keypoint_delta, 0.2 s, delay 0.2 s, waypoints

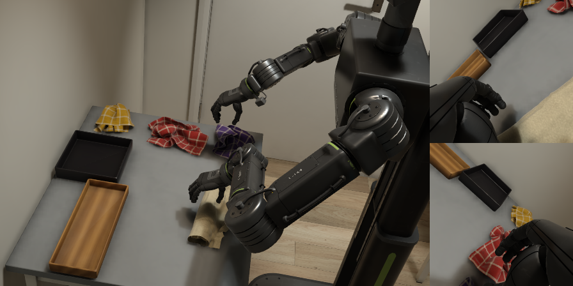R 136 957 1291, 0 100 0, -99 0 14, 36, tips 12 15 104, 18 64 105, 3 64 105, -11 64 102, -23 66 92. L 91 1049 1051, 0 100 1, 98 0 -22, 49, tips 12 -9 104, 18 -70 105, 3 -70 105, -11 -71 102, -23 -72 92. Base. Camera 1111, 7 63 77, 99 -11 0

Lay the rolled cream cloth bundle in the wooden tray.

R500500500504500499495500500t500500500i500499500m500499500r500499500l500500500 L500501501501500499501500499t500500500i500501500m500500500r500501500 B500500500
